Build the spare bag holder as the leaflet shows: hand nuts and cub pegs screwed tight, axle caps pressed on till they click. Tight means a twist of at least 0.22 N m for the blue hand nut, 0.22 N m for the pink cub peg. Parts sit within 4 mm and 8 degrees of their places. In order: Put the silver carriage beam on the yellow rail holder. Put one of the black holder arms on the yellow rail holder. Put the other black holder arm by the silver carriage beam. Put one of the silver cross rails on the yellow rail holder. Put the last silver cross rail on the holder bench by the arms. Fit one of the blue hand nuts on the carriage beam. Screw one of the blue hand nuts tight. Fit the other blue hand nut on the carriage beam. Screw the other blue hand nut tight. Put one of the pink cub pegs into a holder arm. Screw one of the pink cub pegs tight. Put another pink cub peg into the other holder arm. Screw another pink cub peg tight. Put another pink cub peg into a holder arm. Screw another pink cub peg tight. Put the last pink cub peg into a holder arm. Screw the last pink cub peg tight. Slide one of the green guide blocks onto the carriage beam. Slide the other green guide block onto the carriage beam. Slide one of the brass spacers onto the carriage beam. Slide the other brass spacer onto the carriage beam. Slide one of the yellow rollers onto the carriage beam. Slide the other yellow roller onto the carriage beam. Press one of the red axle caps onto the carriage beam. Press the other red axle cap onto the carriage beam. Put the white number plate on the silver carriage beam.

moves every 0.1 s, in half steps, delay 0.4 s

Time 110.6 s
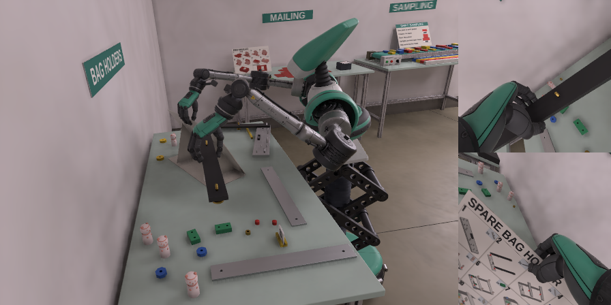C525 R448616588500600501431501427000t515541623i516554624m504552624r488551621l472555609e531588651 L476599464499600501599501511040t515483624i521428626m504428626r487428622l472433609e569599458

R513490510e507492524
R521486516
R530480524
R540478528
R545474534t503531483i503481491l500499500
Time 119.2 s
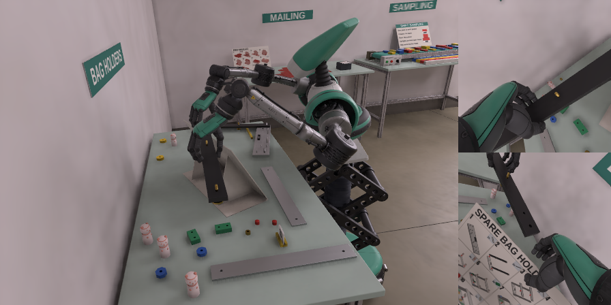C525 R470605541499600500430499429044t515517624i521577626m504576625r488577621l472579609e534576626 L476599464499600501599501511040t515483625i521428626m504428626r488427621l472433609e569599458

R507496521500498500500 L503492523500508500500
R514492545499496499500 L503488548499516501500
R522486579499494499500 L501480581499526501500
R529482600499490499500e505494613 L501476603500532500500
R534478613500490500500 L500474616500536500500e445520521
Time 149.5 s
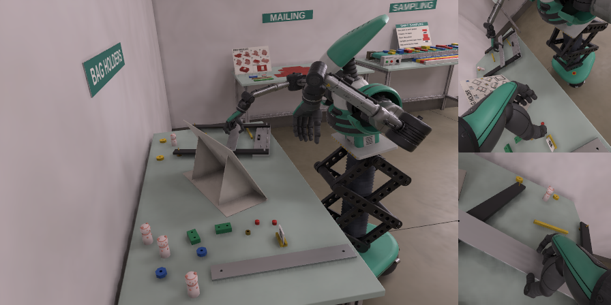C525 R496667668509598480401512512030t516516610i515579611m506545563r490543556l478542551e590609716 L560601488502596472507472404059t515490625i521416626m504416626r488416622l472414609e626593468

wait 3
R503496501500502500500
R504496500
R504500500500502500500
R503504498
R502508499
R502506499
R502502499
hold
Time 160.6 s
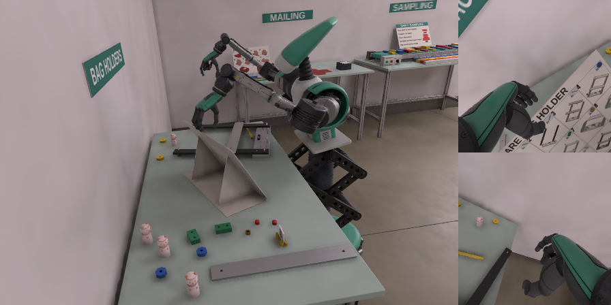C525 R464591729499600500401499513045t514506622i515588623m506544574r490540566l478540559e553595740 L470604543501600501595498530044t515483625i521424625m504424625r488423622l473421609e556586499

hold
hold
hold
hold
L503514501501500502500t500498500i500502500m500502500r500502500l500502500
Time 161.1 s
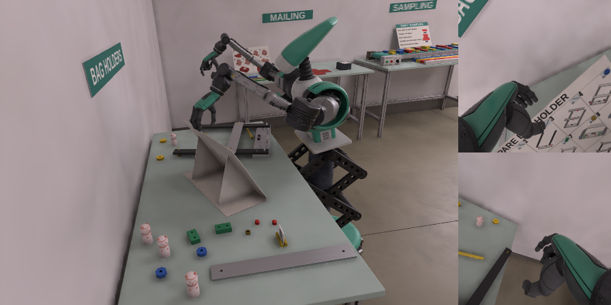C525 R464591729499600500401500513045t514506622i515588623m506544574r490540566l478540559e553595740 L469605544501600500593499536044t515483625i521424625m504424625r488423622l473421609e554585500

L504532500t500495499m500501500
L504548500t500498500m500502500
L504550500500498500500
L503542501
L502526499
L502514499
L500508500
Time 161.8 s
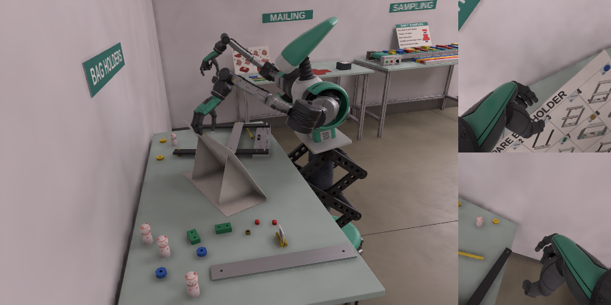C525 R464591729499600499401500513045t514506622i515588623m506544574r490540566l478540559e553595740 L469610544500600501593499536039t515479624i521425625m504425625r488424622l473423609e555587499

hold
hold
hold
hold
Lt500497500i500503500m500502500r500504500l500503500
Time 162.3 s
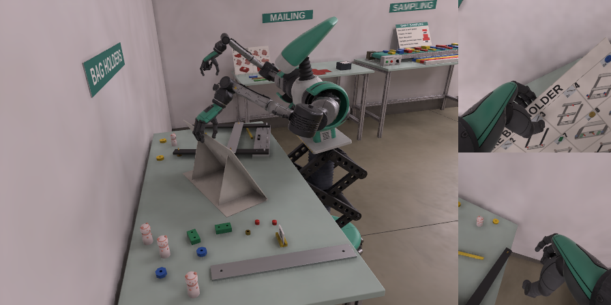C525 R464591729499600499401500513045t514506622i515588623m506544574r490540566l478540559e553595740 L470617544500600501593499537040t515480625i521426625m504426625r488425622l473423609e556590498

Lt500495500i500505500m500504500r500506500l500505500
Lt500495500m500504500r500506500l500505500
Lt500495500i500505500m500504500r500506500l500505500
Lt500495500i500505500m500504500r500506500l500505500
Lt500495500i500505500m500504500r500506500l500505500
Lt500495500i500505500m500504500r500506500l500505500
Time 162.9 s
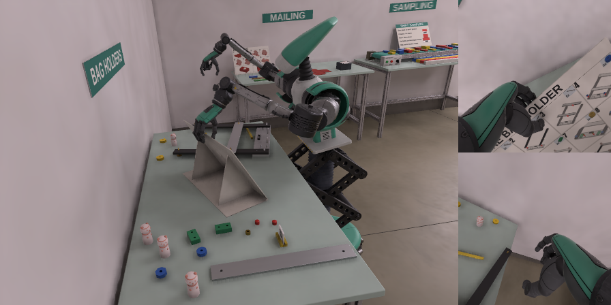C525 R464591729499600500401500513045t514506622i515588623m506544574r490540566l478540559e553595740 L470617544501600501593499537033t515477625i521429625m504429625r488429622l473426609e556590498

Lt500495500i500505500m500504500r500506500l500505500
Lt500495500i500505500m500504500r500506500l500505500
Lt500495500i500505500m500504500r500506499l500505500
Lt500495500i500505500m500504500r500506499l500505500
Lt500500499i500505500m500505500r500506500l500505500
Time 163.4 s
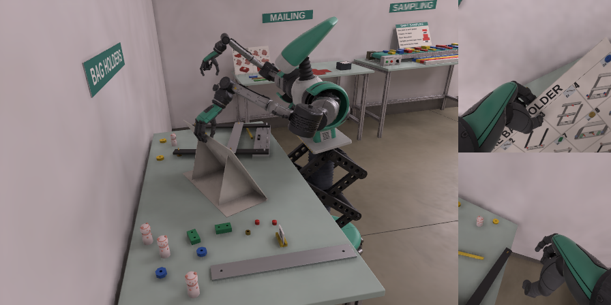C525 R464591729499600500401500513045t514506622i515588623m506544574r490540566l478540559e553595740 L470617544501600501593499537018t515469625i521438625m504435625r488439622l473435609e556590498

Li500505500m500505500l500505500
Li500501499m500505500l500505500
Li500500499m500505500l500504500
Lm500505500
Lt500494499i500502500m500501500r500501500
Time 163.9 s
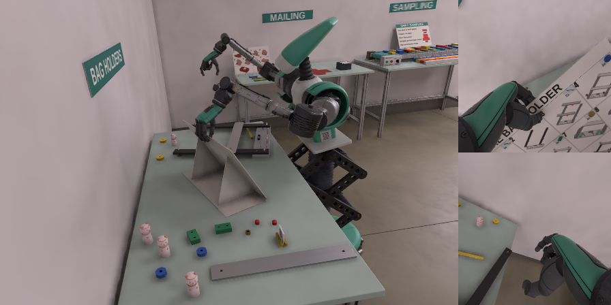C525 R464591729499600500401500513045t514506622i515588623m506544574r490540566l478540559e553595740 L470617544501600501593499537008t515466625i521443626m504442625r488448622l473442609e556590498

Lt502479493i499511496m501503497
Lt504467485i499517492m501506495l501502499
Lt505465482i499518492m501507496l501503499
Lm500507497r500502499
Lt504467483
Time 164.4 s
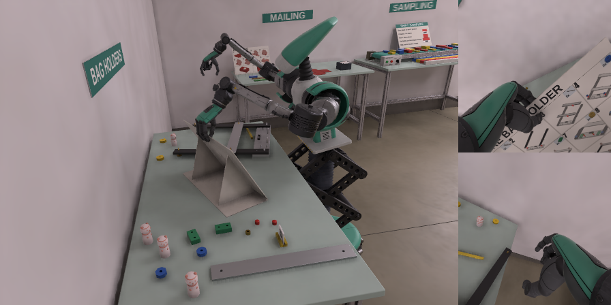C525 R464591729499600500401500513045t514506622i515588623m506544574r490540566l478540559e553595740 L470617544501600501593499536004t515466624i521445625m504448625r488450622l472446609e556590498

Li501518491r501506497
Lr501506497l502503499
hold
hold
hold
hold
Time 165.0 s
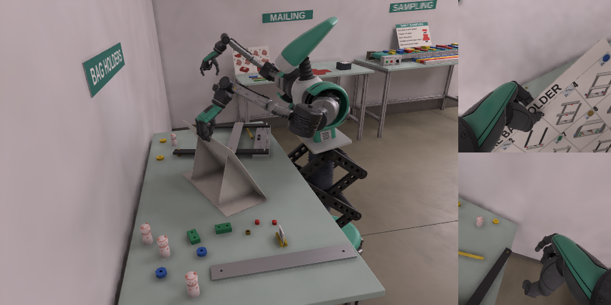C525 R464591729499600500401500513045t514506622i515588623m506544574r490540566l478540559e553595740 L470617544502600501593498536000t515462623i519448624m504449624r487451622l472446609e556590498

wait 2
L504498502
L507494505
L518490511
L527484515
L537480520e513486495
L544476525t504468483i500517492m501507496l500502499
L551476529
L553478532
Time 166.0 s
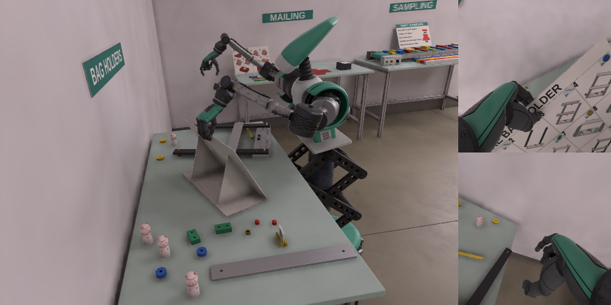C525 R464591729499600500401500513045t514506622i515588623m506544574r490540566l478540559e553595740 L471616545501600502593498536000t515462623i519448624m504449624r487451621l472447609e557590498

L546482529i497516492
L539486524
L527488515t502468483i498518492m500509496
L517492509t502469484i501521491
L507496505
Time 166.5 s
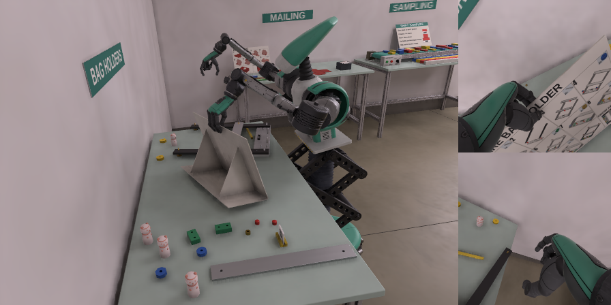C525 R464591729499600499401500513045t514506622i515588623m506544574r490540566l478540559e553595740 L483611551500600501593499537000t517461623i524448624m505450623r487452621l473449608e560587497

Lt500469484i500523489
hold
Lt499468483i498520490m499509495r501503499
L502496499
L502492499
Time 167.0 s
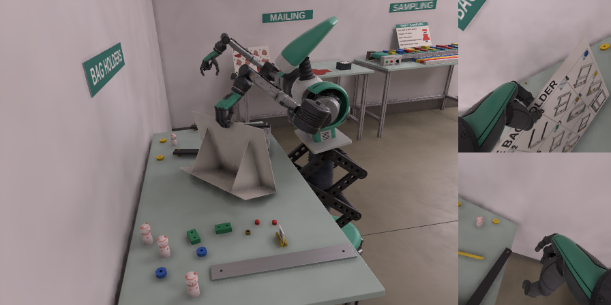C525 R464591729499600500401500513045t514506622i515588623m506544574r490540566l478540559e553595740 L489609555501600500593499537000t518460623i521448625m506450624r488454620l473449608e560586497

L502484499
L500474500t499468483i499521489m501507496
L500466500
L501454502
L501444502500502500500e496474509
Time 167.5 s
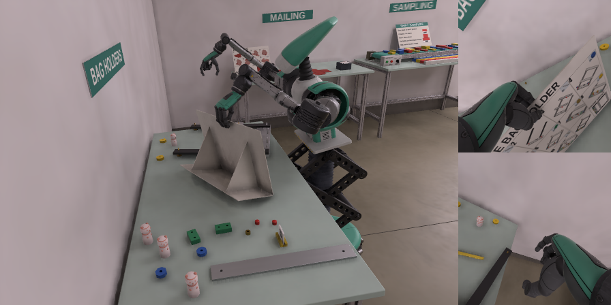C525 R464591729499600500401500513045t514506622i515588623m506544574r490540566l478540559e553595740 L489609555501600500593499537000t517460623i520447625m503451624r488454620l473449608e560586497

L496438500500512500500
L489442497500524500500t498468483r500503498
L485456495500536500500
L482472492500542500500
L479484491501546502500
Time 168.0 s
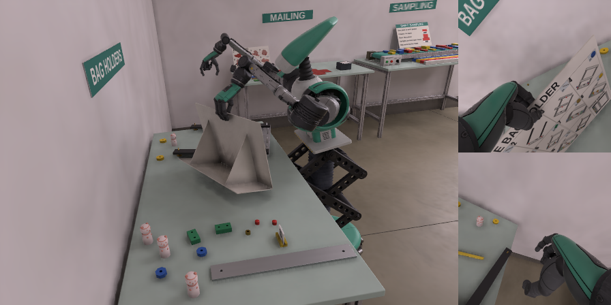C525 R464591729499600500401500513045t514506622i515588623m506544574r490540566l478540559e553595740 L489600555501600500593499536000t517460623i520447625m503451624r488454620l473449608e559582498

L479488491501546502500t497469483r501504498
L480492493500546500500
L480492493500546500500
L480496493501548502500
L480496493501548502500
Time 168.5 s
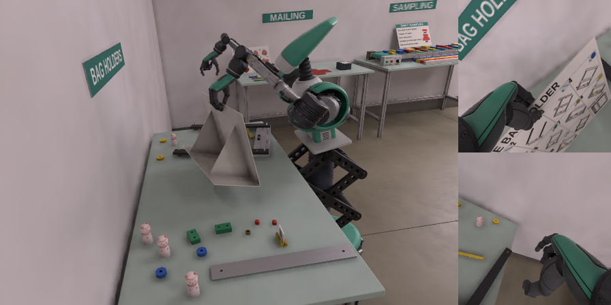C525 R464591729499600500401500513045t514506622i515588623m506544574r490540566l478540559e553595740 L484590554501600500600499502000t517460623i520447625m503451624r488454620l473449608e560583498

L480498493500546500500e490504506
L481498495500546500500t496469483e486502508
L481498495501546502500e482502508
L480500493501546502500
L478500494500548500500
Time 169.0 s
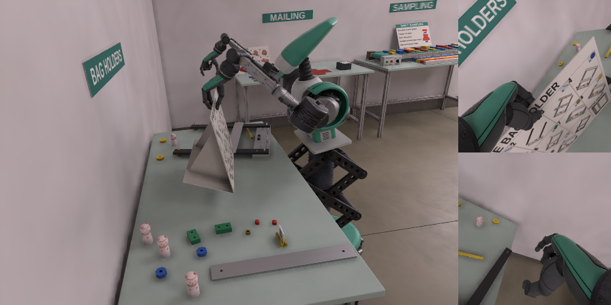C525 R464591729499600500401500513045t514506622i515588623m506544574r490540566l478540559e553595740 L479589552500600501594500465000t517460623i520447625m503451624r488455620l472449608e558585498

L478502494500548500500
L480504493500546500500t495469483
L480506493500546500500
L480512493498546501500
L481520495498544501500
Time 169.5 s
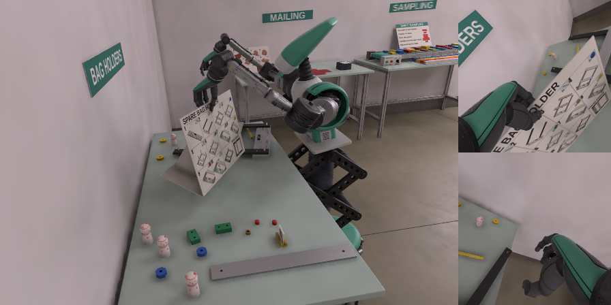C525 R464591729499600500401500513045t514506622i515588623m506544574r490540566l478540559e553596740 L474589550500600501572501430000t516460623i520447625m503451624r488455620l472449608e553586501

L486530496498532501500
L493534499497518499500
L499530498t494469483r501505497
L502522499
L502512499e508502493
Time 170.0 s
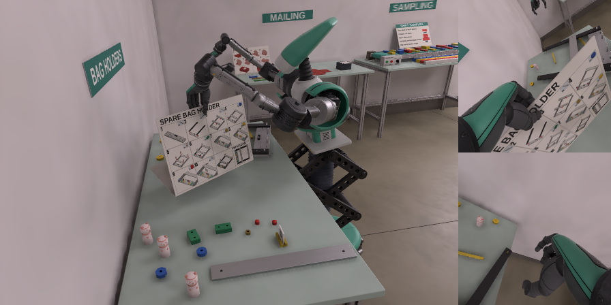C525 R464591729499600500401499513045t514506622i515588623m506544574r490540566l478540559e553595740 L468592549500600502538501408000t516460623i520447625m503451624r488455620l472449608e544587508

L501508502
hold
hold
hold
L502496499t493470484i499522489r502506497
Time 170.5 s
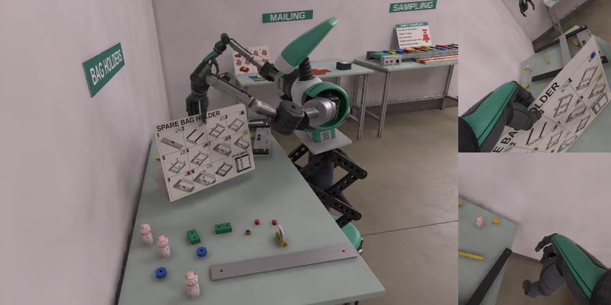C525 R464591729499600500401499513045t514506622i515588623m506544574r490540566l478540559e553595740 L467599548501600500531500405000t516460623i520447625m503451624r487455620l472449608e543590508

hold
hold
hold
L503496501
hold
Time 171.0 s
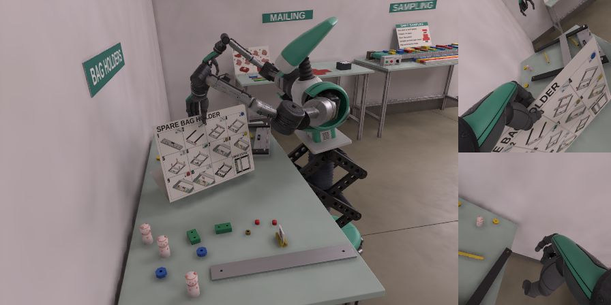C525 R464591729500600500401500513045t514506622i515588623m506544574r490540566l478540559e553595740 L467600548501600501531500405000t516460623i520448625m503451624r487455620l472449608e543590508

hold
hold
L501506502498506501500
L501516502496512500500
L499524503496518500500
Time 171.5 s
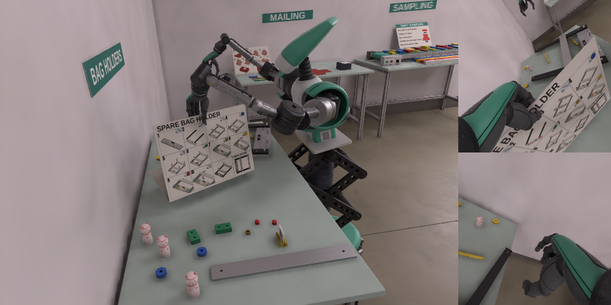C525 R464591729499600500401500513045t514506622i515588623m506544574r490540566l478540559e553595740 L467600548501600500531500405000t516461623i520448625m503451624r487455620l472449608e543590508

L499526503496518500500
L501526502
L503522501
L503514501502500499500
L501508502
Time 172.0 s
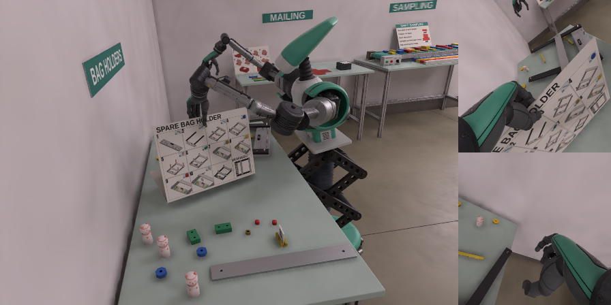C525 R464591729499600500401500513045t514506622i515588623m506544574r490540566l478540559e553595740 L467603549500600498524498403000t516461623i520448625m503451624r488455620l472449608e542591508

L496504509
L490504519501500502500
L486506531
L482508538503500501500
L479512544503500501500r502507496
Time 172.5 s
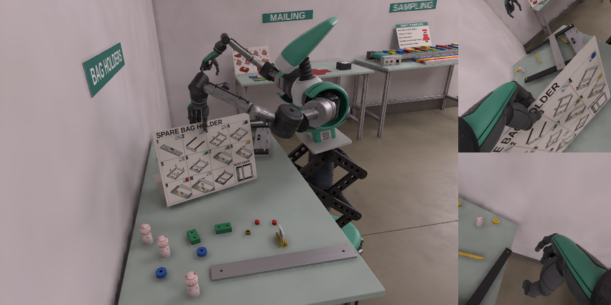C525 R464591729499600500401500513045t514506622i515588623m506544574r490540566l478540559e553595740 L467608549501600498519498402000t516461623i520448625m503451624r487455620l472449608e542593508

L477514548504500502500e481500520
L476518546504500502500
L478520542t494469483r503509495
L481522539
L484522532
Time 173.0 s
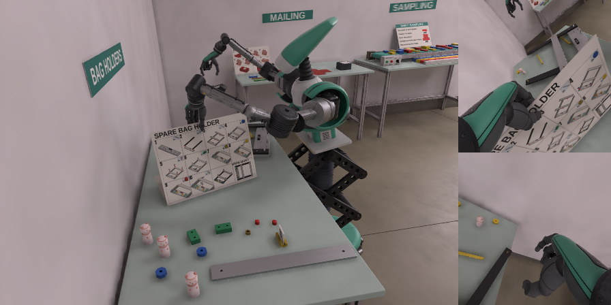C525 R464591729499600500401500513045t514506622i515588623m506544574r490540566l478540559e553595740 L464610557501600500519500402000t515461623i520448625m503451624r487454620l473449608e538594512

L488518523504500502500
L491514517
L495510507
hold
Lt494467483i499521490m502506497
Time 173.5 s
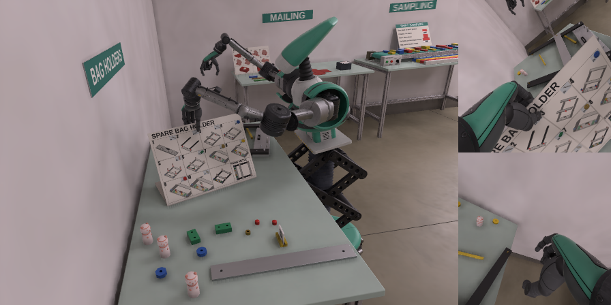C525 R464591729499600499401499513045t514506622i515588623m506544574r490540566l478540559e553595740 L458615567501600500519500402000t515462623i520448625m503451624r487454620l472449608e533595518

hold
Lt498475489i499516493m501504498r503507496
L502504496t497491497i500506498m500502499r501502499
L503504494t500501500i501500500m499500500r499500500
L501502493t500501500i502499500m499499499r499499500l500498500
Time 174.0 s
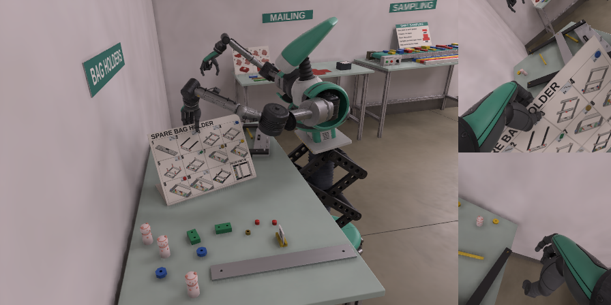C525 R464591729499600499401499513045t514506622i515588623m506544574r490540566l478540559e553595740 L457616570501600499520499402000t515462623i520447625m503451624r487454621l472449608e532595519

Lt500502500i501500499m499498499r500498499l500497500
L500498496t499502499i500499499m499498499r500497500l500497500
L501496497t499505500i501495500m499493500r499495500l499493500
L502490499t499512500i501488500m500486501r500487500l499486501
L502482499t500515501i501481499m500486501r499478501l500481501
